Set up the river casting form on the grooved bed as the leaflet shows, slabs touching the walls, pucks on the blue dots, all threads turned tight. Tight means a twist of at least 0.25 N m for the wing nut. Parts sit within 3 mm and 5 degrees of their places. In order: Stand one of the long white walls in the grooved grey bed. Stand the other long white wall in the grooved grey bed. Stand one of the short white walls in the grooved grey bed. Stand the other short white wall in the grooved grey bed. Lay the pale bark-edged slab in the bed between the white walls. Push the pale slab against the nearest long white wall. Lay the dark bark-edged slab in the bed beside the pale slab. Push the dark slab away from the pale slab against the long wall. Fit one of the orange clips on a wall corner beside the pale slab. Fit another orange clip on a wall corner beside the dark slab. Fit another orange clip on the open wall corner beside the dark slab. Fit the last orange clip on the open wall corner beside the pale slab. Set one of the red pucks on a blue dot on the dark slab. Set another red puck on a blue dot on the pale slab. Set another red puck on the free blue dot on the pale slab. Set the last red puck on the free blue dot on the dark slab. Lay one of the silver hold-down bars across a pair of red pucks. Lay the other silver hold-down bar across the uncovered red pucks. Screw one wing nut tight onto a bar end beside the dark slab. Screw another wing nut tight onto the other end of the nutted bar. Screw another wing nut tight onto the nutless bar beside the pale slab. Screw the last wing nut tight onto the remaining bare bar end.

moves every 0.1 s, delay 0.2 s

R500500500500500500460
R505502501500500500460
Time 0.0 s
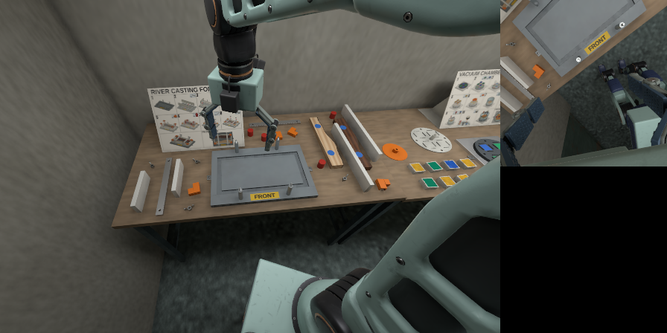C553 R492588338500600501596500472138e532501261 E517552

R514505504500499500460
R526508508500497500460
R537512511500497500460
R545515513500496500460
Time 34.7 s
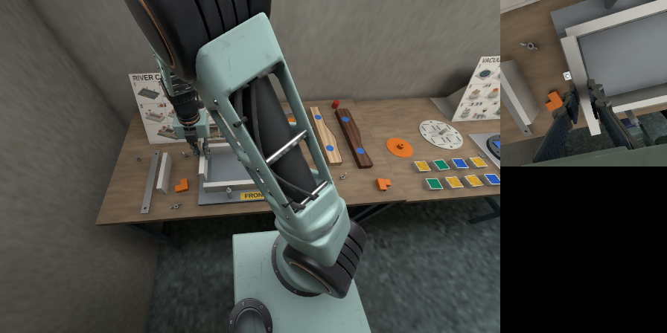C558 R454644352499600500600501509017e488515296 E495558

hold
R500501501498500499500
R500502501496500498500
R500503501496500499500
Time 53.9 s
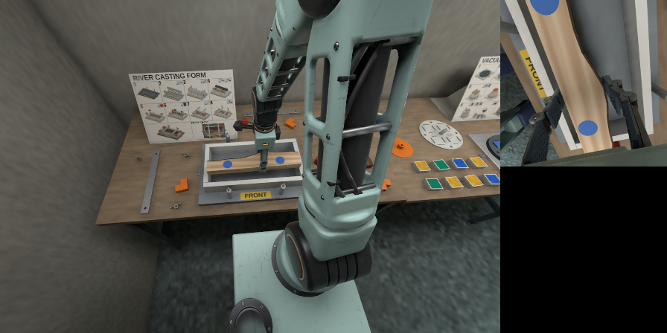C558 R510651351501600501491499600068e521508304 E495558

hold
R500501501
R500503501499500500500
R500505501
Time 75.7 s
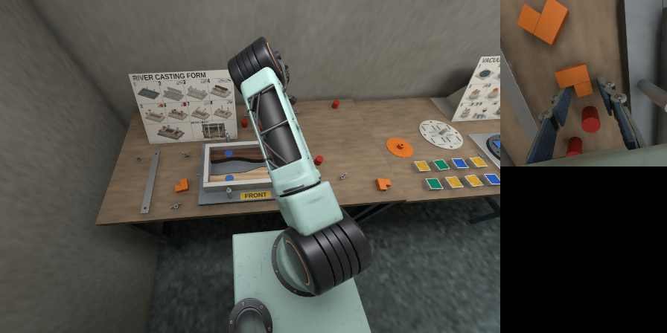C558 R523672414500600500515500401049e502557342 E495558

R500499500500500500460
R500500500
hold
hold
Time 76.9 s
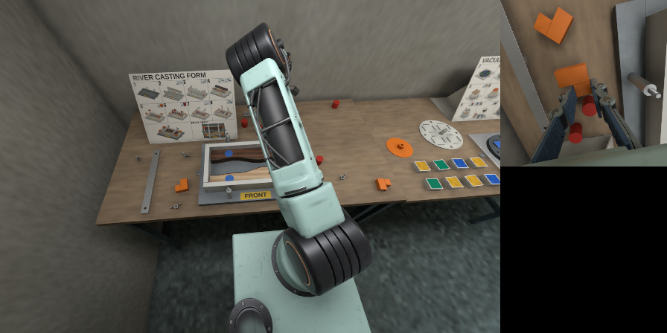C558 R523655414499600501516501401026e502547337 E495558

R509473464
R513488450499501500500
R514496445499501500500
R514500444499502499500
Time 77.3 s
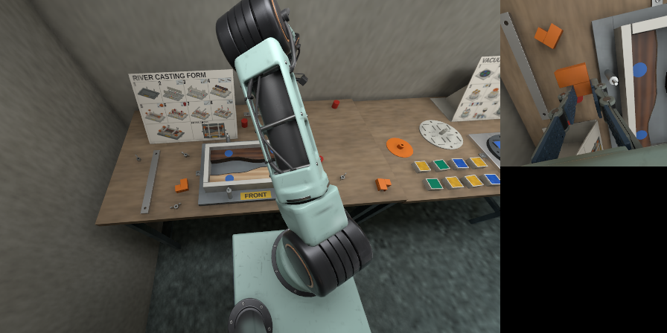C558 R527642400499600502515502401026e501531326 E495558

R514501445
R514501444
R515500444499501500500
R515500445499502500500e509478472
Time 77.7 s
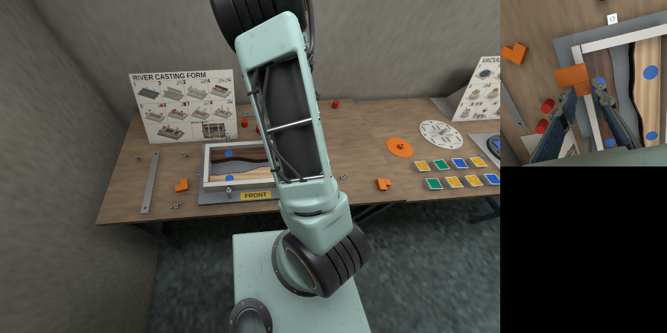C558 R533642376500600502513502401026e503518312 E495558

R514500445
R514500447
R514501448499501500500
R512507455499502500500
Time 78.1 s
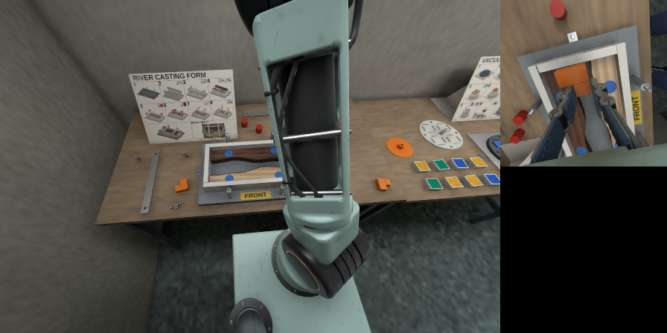C558 R539642355499600502511502401026e508510302 E495558

R508516467
R505522481
R503522493
R501516498
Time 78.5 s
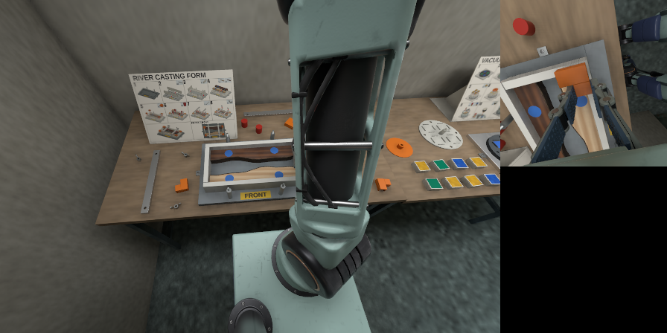C558 R544648337499600501509501400026e514506296 E495558

R500507500
hold
hold
hold
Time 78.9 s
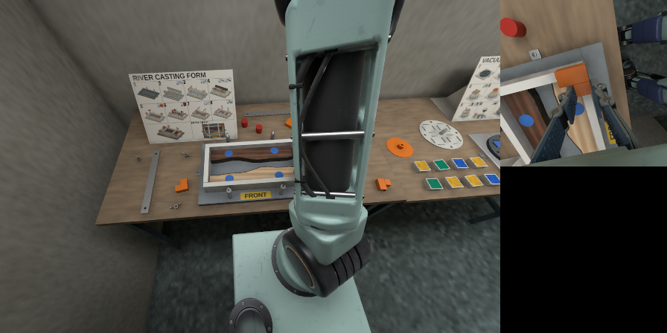C558 R544652336500600501510501400026e515508301 E495558

hold
R500500501
hold
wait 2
R500502500
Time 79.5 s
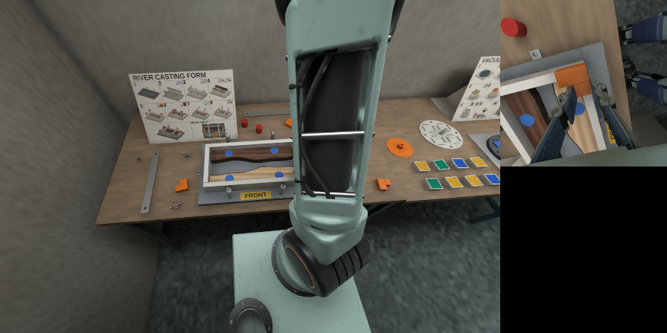C558 R544652337499600501509501400026e515508301 E495558

R500504500499500500500
R500506500
R500508500
R501509500
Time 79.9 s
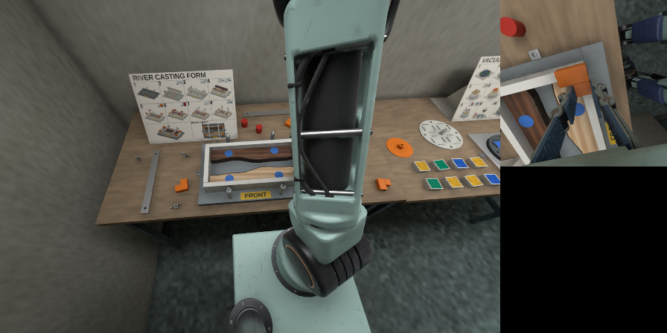C558 R544654337499600500509500400026e514509303 E495558

R500510500
R500506500
R500502500
hold
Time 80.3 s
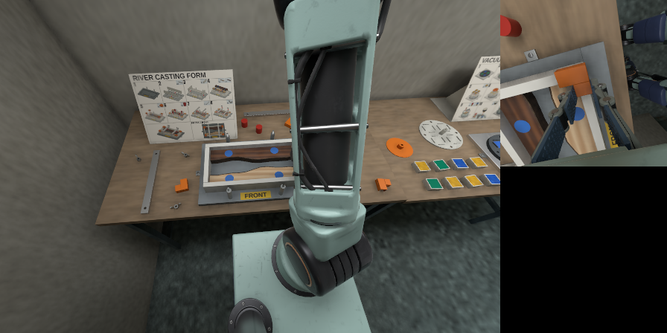C558 R544657337499600500510500400026e515510306 E495558

hold
R500501500500500500523
hold
hold
hold
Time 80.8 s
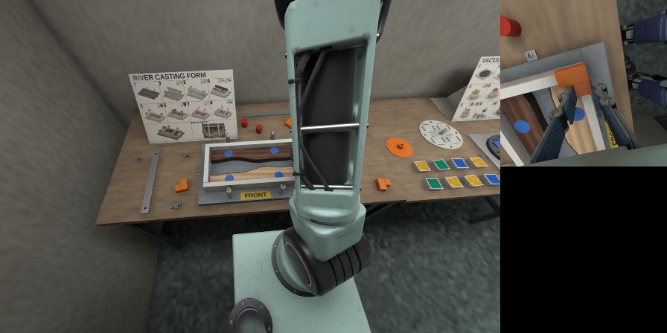C558 R544657337499600500509500400035e515510306 E495558

R500500500
hold
R500494500
R501484501
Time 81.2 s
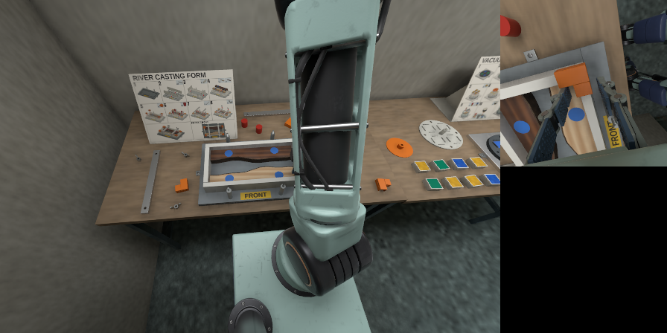C558 R544658337499600500509500400049e515510306 E495558

R508474500500496500500
R521466499500490499500
R537473498500484499500
R551490498500478500500e523499506
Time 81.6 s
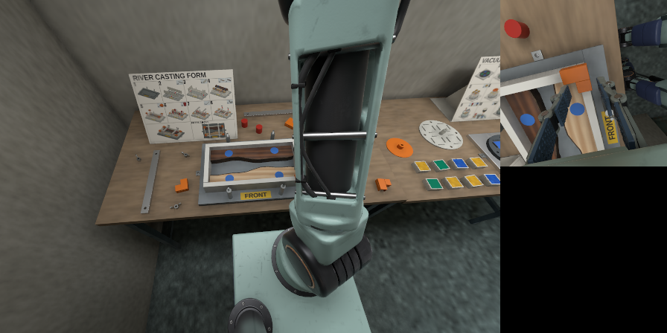C558 R548647337500600501516501401049e517505297 E495558

R560503498499474500500
R562509498499473500500
R562510497500472499500
R560510497500473499500
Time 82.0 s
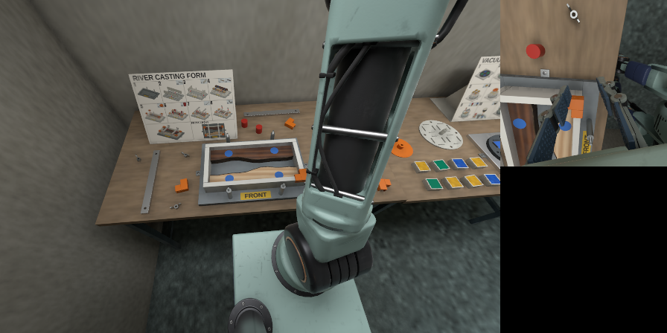C558 R573646336499600500551500414049e530507303 E495558

R561510497500472499500
R562510497500472500500
R561510497501473500500
R560510497501473499500e542519508
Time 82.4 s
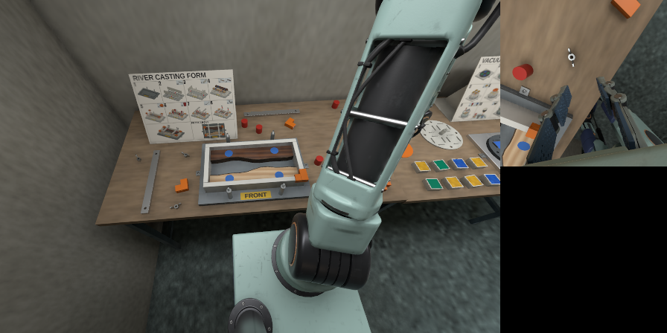C558 R596650335500600500578500438049e543512309 E495558

R559509498501474499500
R556509498501475499500
R548508497500479499500
R534505498500485499500
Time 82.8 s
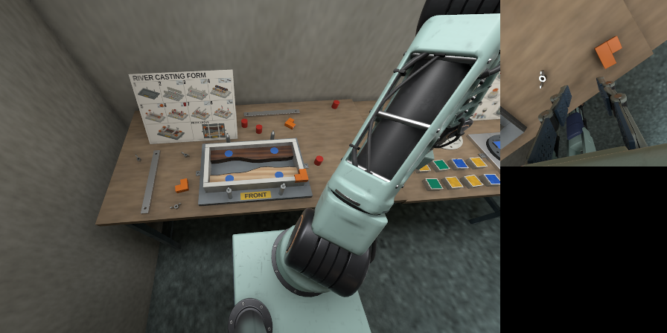C558 R625654334499600500597501477049e567522313 E495558

R519502500501491499500
R508501500501496499500
hold
hold
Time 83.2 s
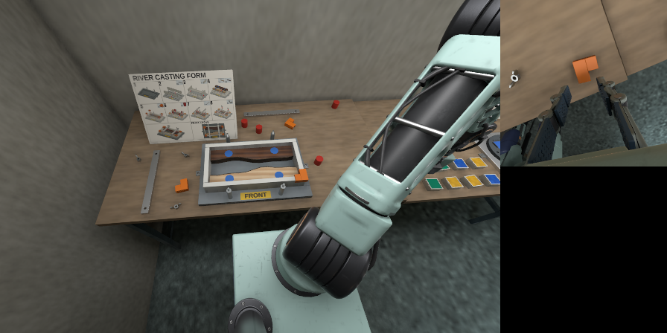C558 R635656334500600501600500493049e574526312 E495558

hold
R499509500
R499519500
R499527499
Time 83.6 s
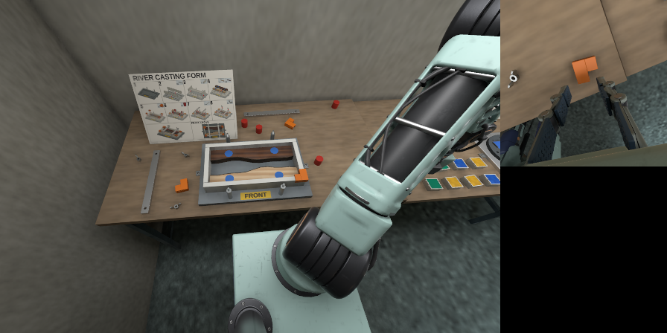C558 R635657334500600501600500493049e575527313 E495558

R500529500500500499500
R500526500
R500518500
R500508500
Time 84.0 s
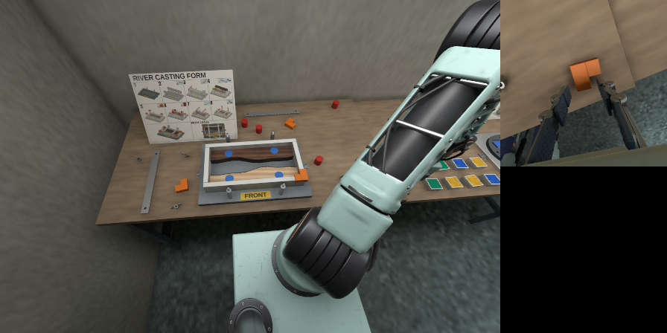C558 R635669333501600500600499492049e579533315 E495558

R500502500
hold
hold
R500500500500500500460
R500500500500500500460
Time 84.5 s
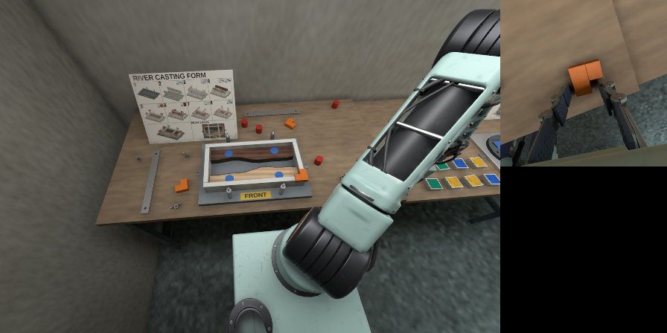C558 R635671333501600501600499492049e580534316 E495558

R500500500500500500460
R500500500500500500460
hold
hold
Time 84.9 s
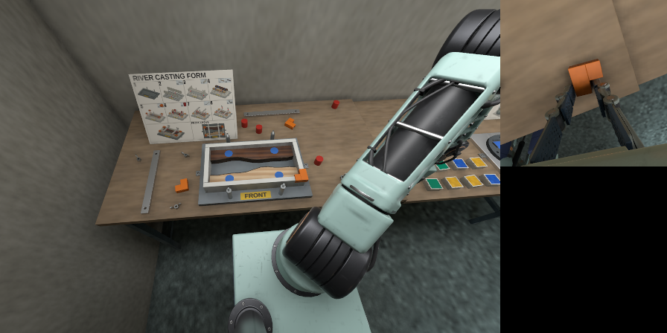C558 R635671333501600501600499492027e580534316 E495558

R499499500
R496492502500502500500
R491485505500504500500
R477484513500510500500
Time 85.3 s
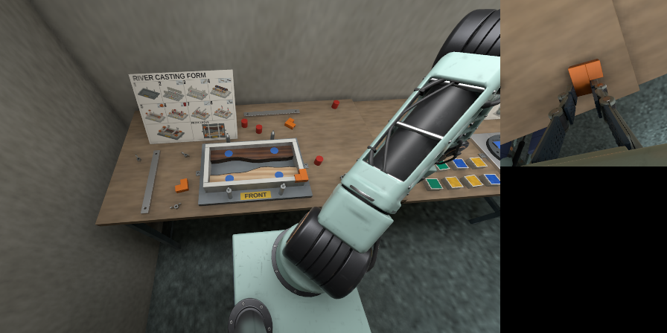C558 R634671333501600501600499492026e580534316 E495558

R462487520500516500500e465488513
R453487526499520500500
R451486527499521501500
R450486527500522501500
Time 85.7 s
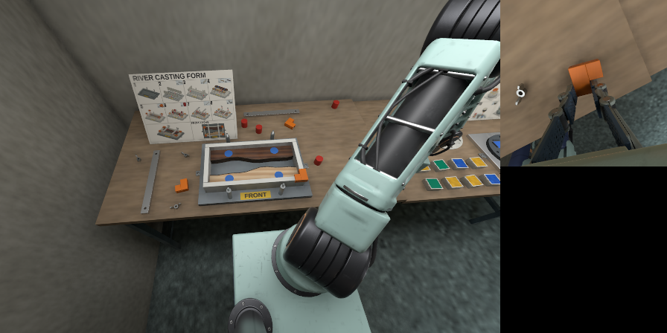C558 R622664340501600501597499474026e565527320 E495558

R450486527500521500500
R450486527500521500500
R449486527500522501500
R450486528500522501500
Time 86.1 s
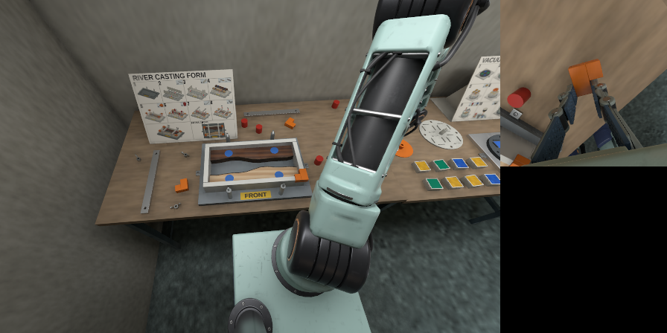C558 R603659350501600501586499448026e551523322 E495558

R451487527500522501500
R450487528500522500500
R449486528500522500500
R450486527500522500500e460501497
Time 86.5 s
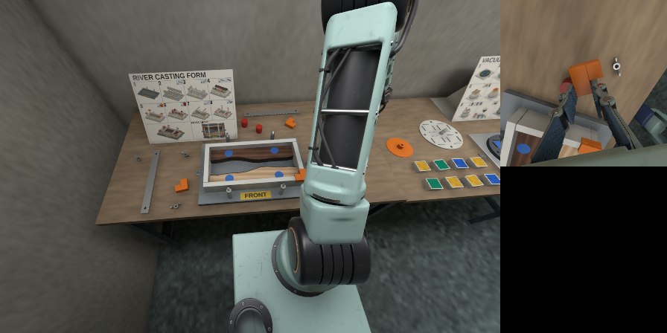C558 R578652363500600500561500421026e528521322 E495558

R449486528501522501500e461503497
R451487527501521501500
R453489526500521500500
R461499521500517500500
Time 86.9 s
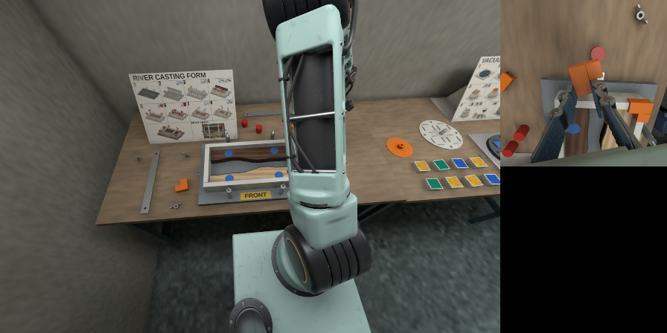C558 R558647374500600500536500407026e514521321 E495558

R471512515500512500500
R485519508501507501500
R496519503501503501500
R501512500
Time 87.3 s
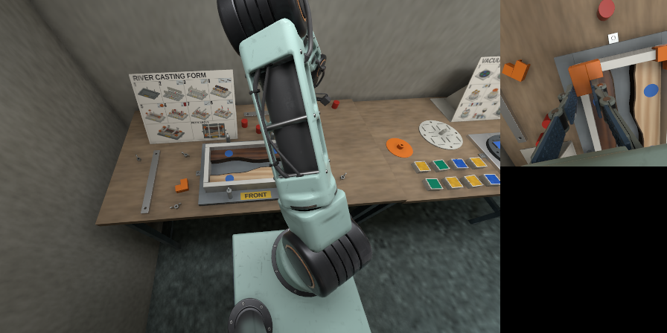C558 R540648383500600500510500401026e502527323 E495558

hold
hold
hold
R500500500
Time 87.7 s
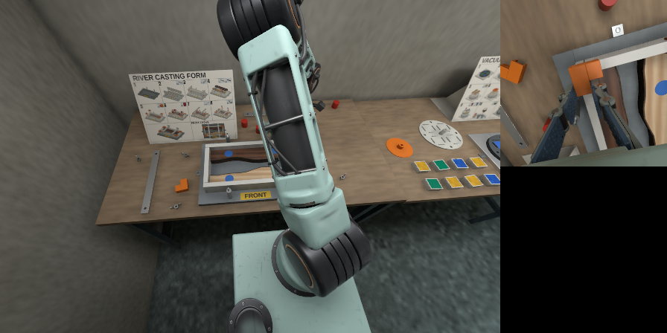C558 R539652384500600501509501400026e503528324 E495558

hold
R500501500
R500503499
R500506499
R500508500
R500509500
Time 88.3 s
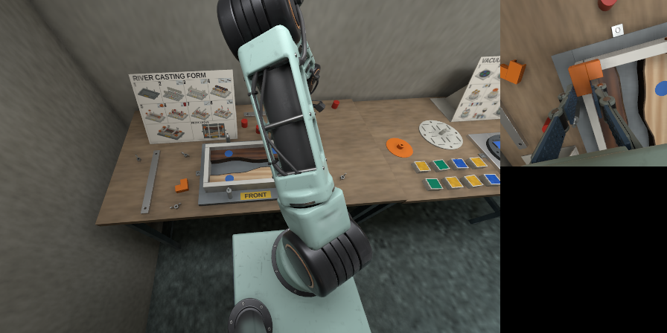C558 R539653383500600501509501400026e503529324 E495558

R500510500
R500508500
hold
R500502500
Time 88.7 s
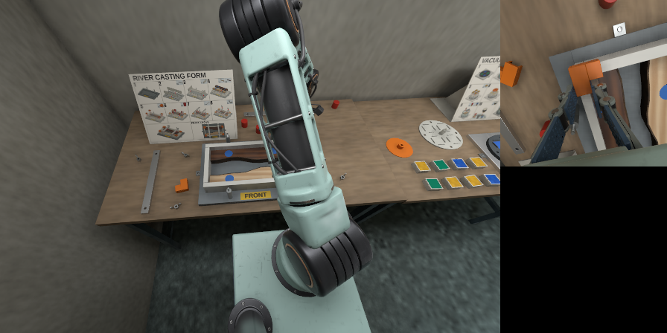C558 R539657383500600500509500400026e503530326 E495558

hold
hold
R500502500500500499523
hold
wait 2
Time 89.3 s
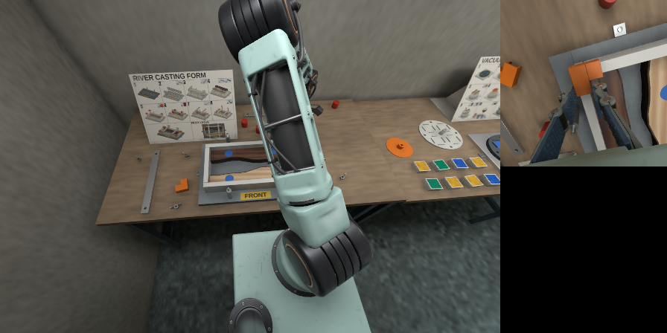C558 R539657383501600500509500400034e502531326 E495558

hold
hold
R500494501500499500500
R500484502
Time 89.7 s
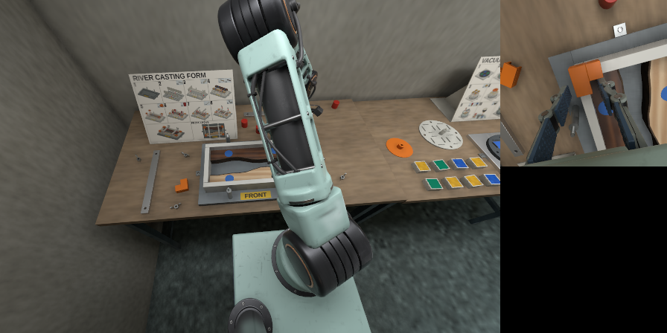C558 R539657383501600500509500400049e502531326 E495558

R503479513500493501500
R508481530500484501500
R513489546500477500500
R515496555499473500500e520529529
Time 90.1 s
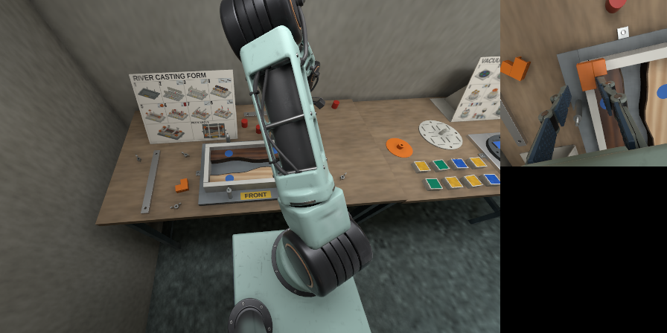C558 R541650390500600501521501402049e505530327 E495558

R515499560500470500500e525536532
R515501560501469501500e530539531
R515504555501471501500
R513510548501475500500
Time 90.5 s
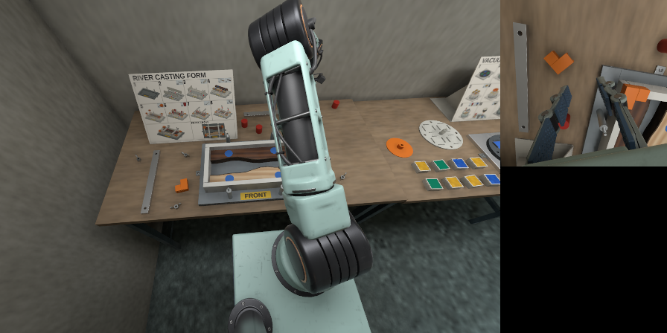C558 R547648414500600499560500420049e516545340 E495558

R508517533501483500500
R504520517501491500500
R502517506
R500508502
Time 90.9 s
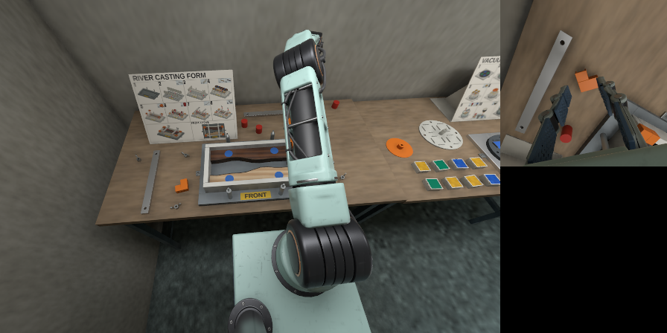C558 R551654429500600499579499439049e526562348 E495558

hold
R500499500501500501500
hold
R500500500
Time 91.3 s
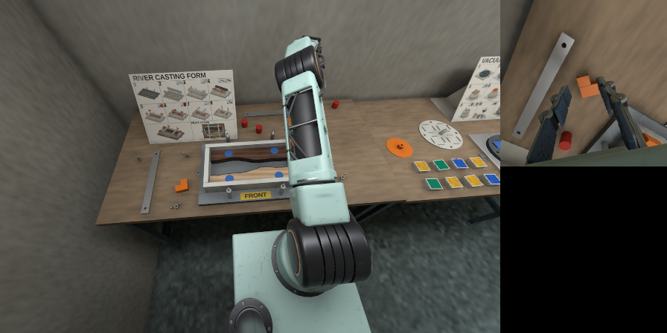C558 R551657429500600500579500439049e527563349 E495558

R499506500
R499514500
R500522500
R500528500
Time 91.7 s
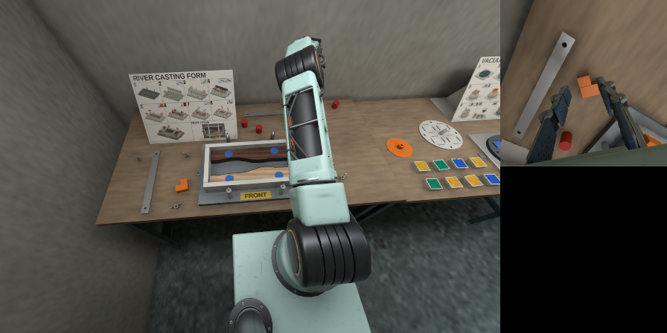C558 R551659430500600500579501439049e527564349 E495558

R500528500
R500522501
R500514500
hold
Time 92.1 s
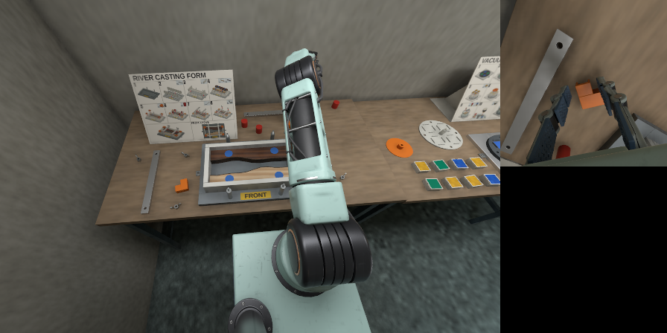C558 R551670430500600500579500439049e528571350 E495558

R500501500
hold
hold
hold
hold
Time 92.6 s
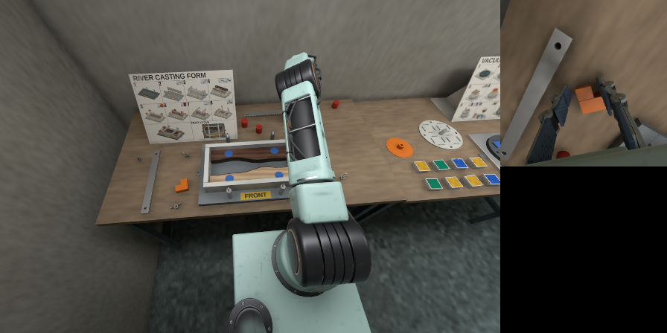C558 R551672430499600500579501439049e528571351 E495558

R500500499
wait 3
R500500500500500500460
R500500500500500500460
R500500500500500500460
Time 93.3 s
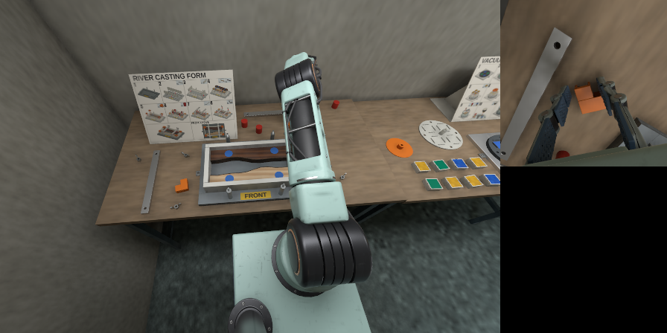C558 R551672429499600500579501439049e528571350 E495558

R500500500500500500460
hold
hold
hold
